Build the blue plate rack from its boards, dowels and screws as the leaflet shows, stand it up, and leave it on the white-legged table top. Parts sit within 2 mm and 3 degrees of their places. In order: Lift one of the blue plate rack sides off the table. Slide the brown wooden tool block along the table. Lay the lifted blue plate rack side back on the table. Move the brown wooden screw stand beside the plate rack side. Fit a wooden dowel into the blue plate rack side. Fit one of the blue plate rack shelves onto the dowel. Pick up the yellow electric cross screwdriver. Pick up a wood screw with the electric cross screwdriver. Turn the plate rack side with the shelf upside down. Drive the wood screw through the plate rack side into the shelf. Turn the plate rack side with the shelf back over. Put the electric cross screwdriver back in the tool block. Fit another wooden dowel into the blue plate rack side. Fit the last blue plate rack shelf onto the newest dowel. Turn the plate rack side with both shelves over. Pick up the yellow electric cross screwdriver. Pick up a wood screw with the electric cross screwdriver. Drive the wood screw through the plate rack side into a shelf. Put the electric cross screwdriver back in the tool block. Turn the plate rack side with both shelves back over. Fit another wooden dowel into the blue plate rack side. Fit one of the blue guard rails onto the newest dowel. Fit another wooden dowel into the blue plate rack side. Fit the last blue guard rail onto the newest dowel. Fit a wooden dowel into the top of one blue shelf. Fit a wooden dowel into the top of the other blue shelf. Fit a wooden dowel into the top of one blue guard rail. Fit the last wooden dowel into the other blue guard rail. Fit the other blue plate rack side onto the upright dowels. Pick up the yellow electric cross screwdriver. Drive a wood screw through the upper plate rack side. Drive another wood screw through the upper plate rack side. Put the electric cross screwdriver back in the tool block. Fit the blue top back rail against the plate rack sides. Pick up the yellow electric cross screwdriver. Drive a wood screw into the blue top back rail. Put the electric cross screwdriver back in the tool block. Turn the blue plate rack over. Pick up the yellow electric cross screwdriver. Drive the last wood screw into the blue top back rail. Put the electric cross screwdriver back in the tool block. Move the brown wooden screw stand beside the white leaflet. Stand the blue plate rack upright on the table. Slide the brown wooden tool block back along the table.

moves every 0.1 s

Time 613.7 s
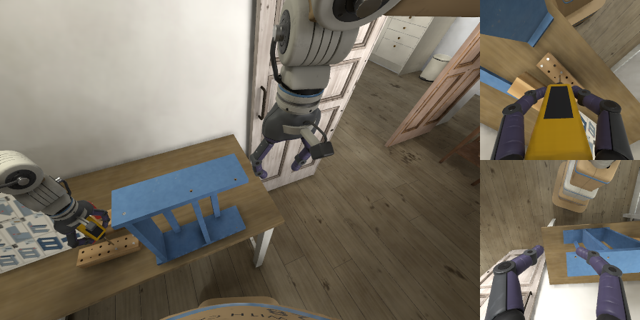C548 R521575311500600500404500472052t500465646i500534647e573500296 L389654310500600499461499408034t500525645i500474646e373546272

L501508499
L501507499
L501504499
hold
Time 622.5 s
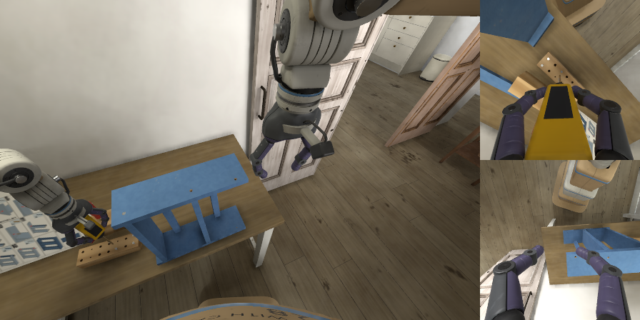C548 R521575311500600500404500472052t500465646i500534647e573500296 L389652310500600499461499408034t500525645i500474646e373546272

L503506498e505502506
L503508498500500499500
L503508497
L502504498
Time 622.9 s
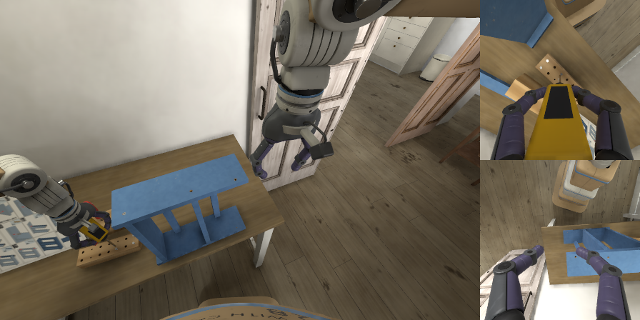C548 R521576311500600500404500472052t500465646i500534647e573500296 L389657309501600499461499408034t500525645i500474646e374548273

hold
hold
L501498499
L501500499
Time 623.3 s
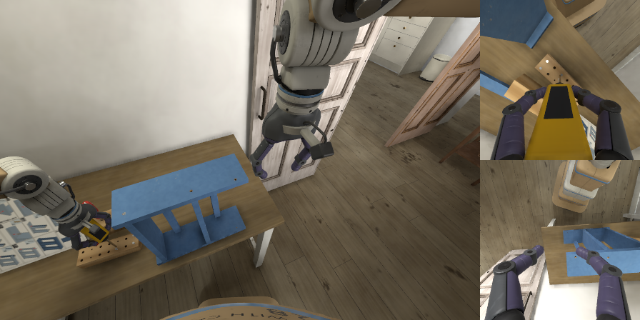C548 R521576311500600500404500472052t500465646i500534647e573500297 L389658309501600499461499408034t500525645i500474646e374549273

L501501499501500501500
L501501499
L502501498
L501501499
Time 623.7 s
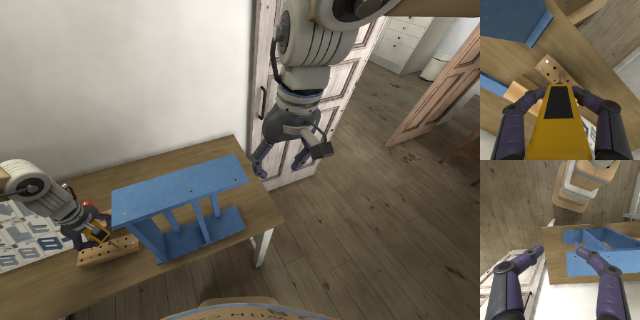C548 R521576311500600500404500472052t500465646i500534647e573500296 L390660309501600500461500408034t500525645i500474646e375550273

L501500499
L501500499500500501500
hold
L501500498
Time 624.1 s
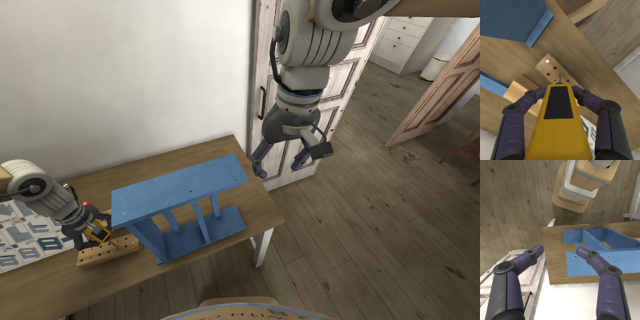C548 R521576311500600500404500472052t500465646i500534647e573500297 L389660310500600500461500408034t500525645i500474646e375550274

hold
hold
L501493498
L501490498
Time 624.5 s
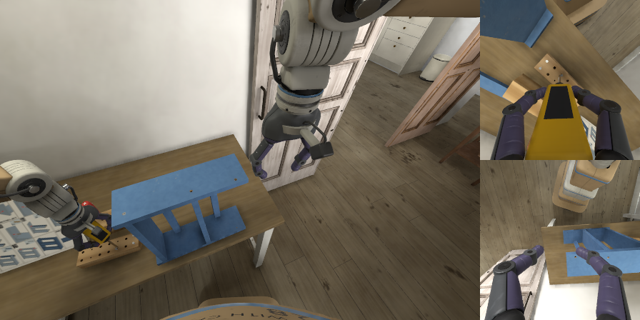C548 R521576311500600500404500472052t500465646i500534647e573500296 L390660309500600500461500408034t500525645i500474646e375550273

L501488499
L501487499
L501484499
L501482499
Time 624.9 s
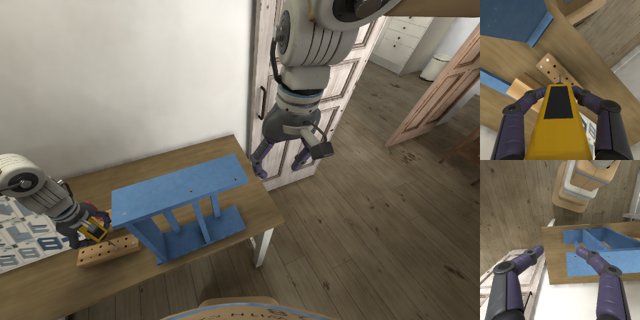C548 R521576311500600500404500472052t500465646i500534647e573500296 L389654309500600500461500408034t500525645i500474646e374548272

L502487499
hold
L501497499
hold
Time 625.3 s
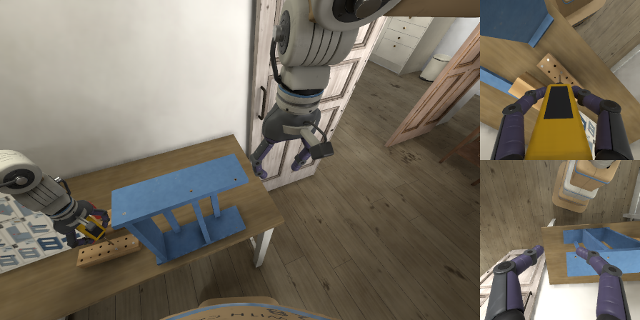C548 R521576311500600500404500472052t500465646i500534647e573500296 L389653309500600499461499408034t500525645i500474646e373546272

L501498499
L501502497
L500506496
L499508496
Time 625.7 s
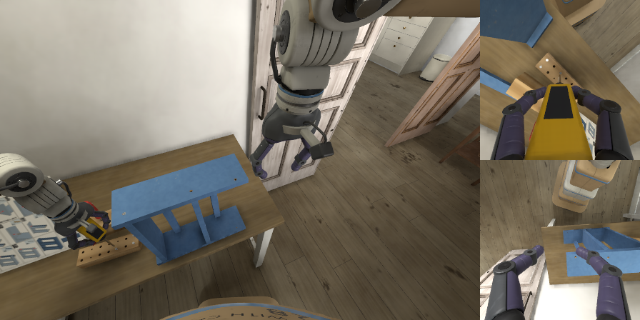C548 R521576311500600500404500472052t500465646i500534647e573500296 L389655309500600499461499408034t500525645i500474646e373547272

L499508496500500499500
L500504497
L501499498
hold
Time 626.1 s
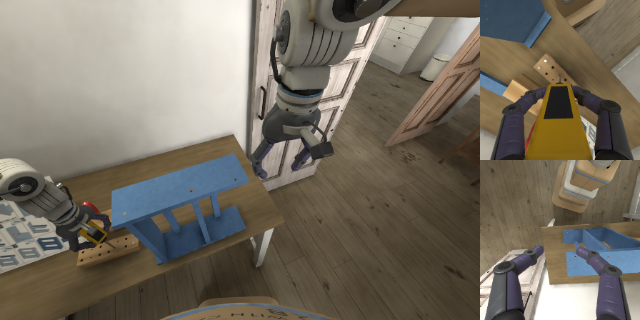C548 R521576311500600500404500472052t500465646i500534647e573500296 L389658308501600499461500408034t500525645i500474646e373549271

hold
L501499499
L501501499500500501500
L502502498
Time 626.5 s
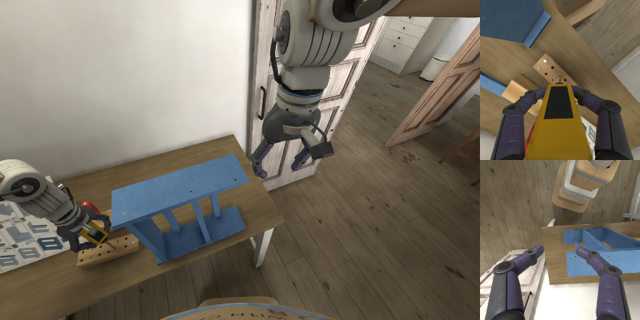C548 R521576311500600500404500472052t500465646i500534647e573500297 L389658308501600499461499408034t500525645i500474646e374550272

L502502498
L501503498t500463481i500552467
L500504498
L500503498
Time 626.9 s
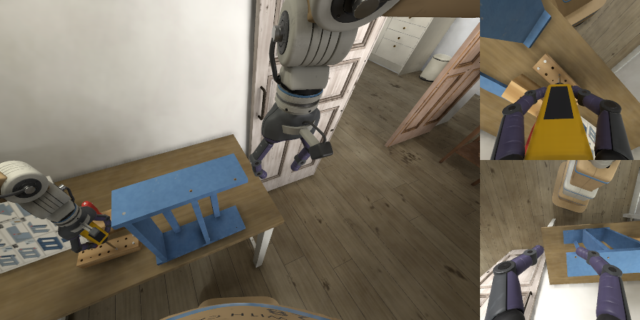C548 R521576311500600500404500472052t500465646i500534647e572500297 L388659308500600499461500408034t500525645i500474645e373550272

hold
hold
L500502498
L500499498
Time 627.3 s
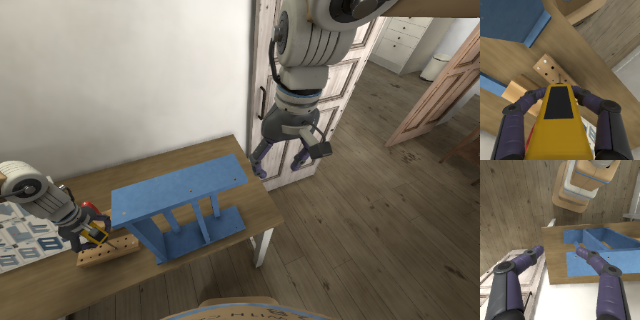C548 R521576312500600500404500472052t500465646i500534647e572500297 L388659308500600500461500408034t500525645i500474645e373550272

L500495498
L501492499
L502488499
L502484498e499490501
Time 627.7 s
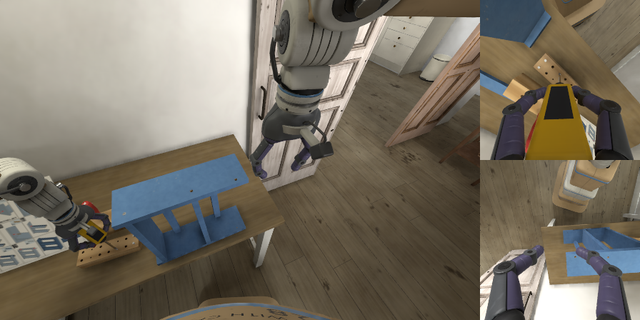C548 R521576311500600500404500472052t500465646i500534647e573500296 L389656308500600499461499408035t500525645i500474646e373549271

L502482498
L502487499
hold
hold
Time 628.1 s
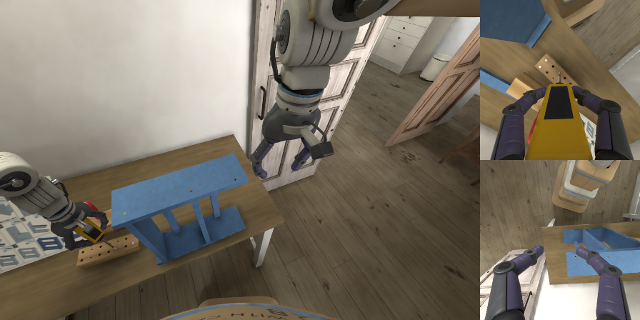C548 R521576311500600500404500472052t500465646i500534647e573500297 L389653308500600499461499408034t500525645i500474646e372546271

hold
hold
L501496500
L501495501
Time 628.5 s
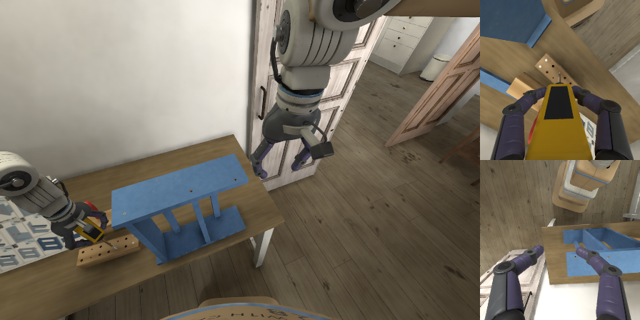C548 R521576311500600500404500472052t500465646i500534647e573500296 L389653308500600499461499408034t500525645i500474646e372546271

L501492501
L501489499
L501486498
L501485498
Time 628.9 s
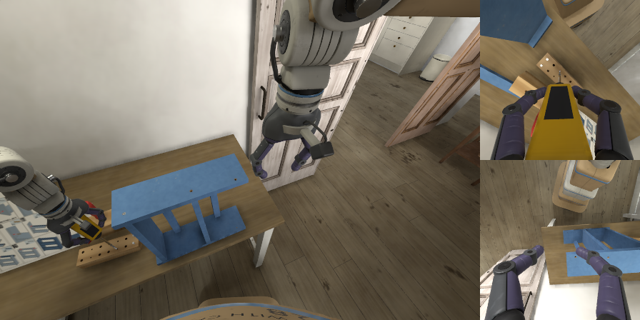C548 R521576311500600500404500472052t500465646i500534647e573500296 L389649308500600499461499408034t500525645i500474646e372544270

L501489499
hold
hold
hold
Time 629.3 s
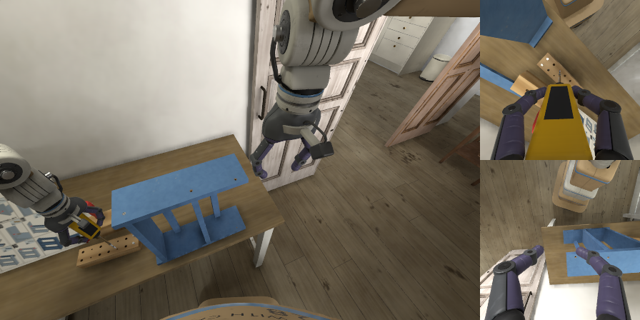C548 R521576311500600500404500472052t500465646i500534647e573500296 L389647308500600499461499408034t500525645i500474646e371543270

L504482505501505500500
L507466511502512500500
L511453516503517501500
L515448518505519502500e502474503
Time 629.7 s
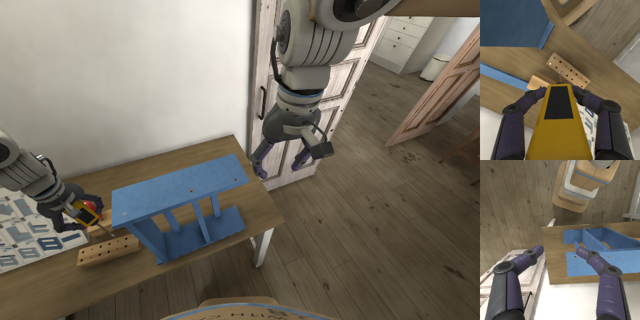C548 R522576311500600500404500472052t500465646i500534647e573500296 L392633314500600503445503417034t500525645i500474646e371538269

L519445519508521503500e502474501
L522446517510521503500e502477499
L525447516512521504500e503476498
L528448515514521506500
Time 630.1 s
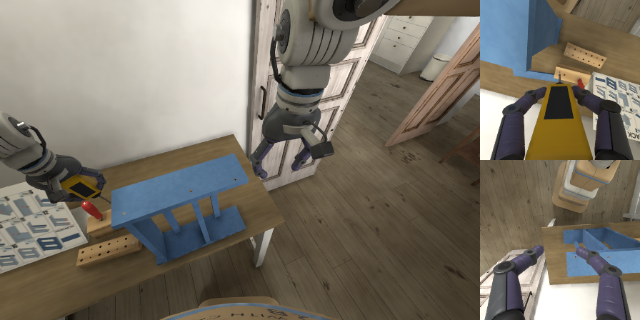C548 R521575311500600500404500472052t500465646i500534647e573500296 L401610322498598520421511439034t500525645i500474646e371526268

L532450513515521507500
L535451513515521508500
L538453511514521510500e518468510
L540455509514521512500e524462511
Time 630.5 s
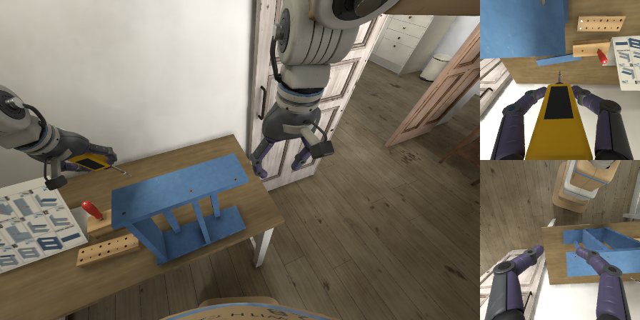C548 R521575311500600500404500472052t500465646i500534647e573500296 L416589329495590543405509470034t500525645i500474646e376515270

L542457508512521513500e531459512
L543459507508522514500e536461512
L546460506504524514500e542460508
L549462504501526516500e546461504
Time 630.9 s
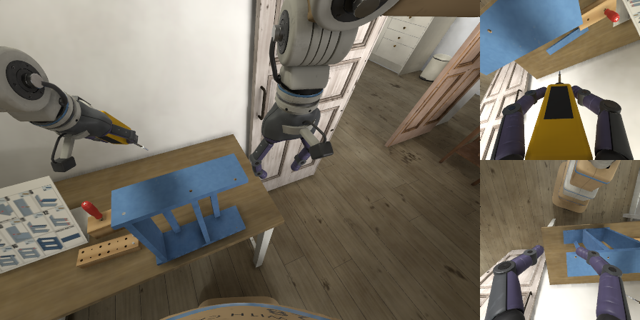C548 R521576311500600500404500472052t500465646i500534647e572500296 L432575332493584554400492500034t500525645i500474646e391497274

L549464502495528516500e546469504
L550467500489530516500e545478505
L546474499485531514500e541486507
L540481497482532512500e540491507
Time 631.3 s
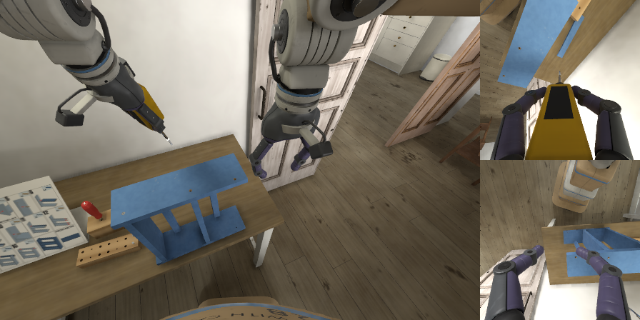C548 R521575311500600500404500472052t500465646i500534647e572500296 L454561332495591541418473551034t500525645i500474646e411486276

L533487494480532509500e538495507
L527494492480531507500e537499508
L521502488480531505500e533503510
L515509484481527502500e525506510
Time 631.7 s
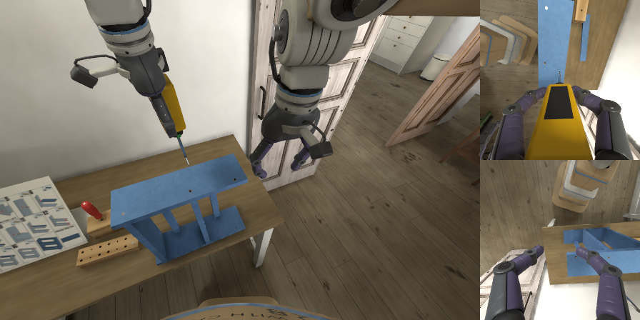C548 R521576311500600500404500472052t500465646i500534647e572500296 L465561328498599512453488587034t500525645i500474646e426485279

L505517481485517500500e508509510
L496523480491507499500e492511510
L494515486496501499500
L496504493
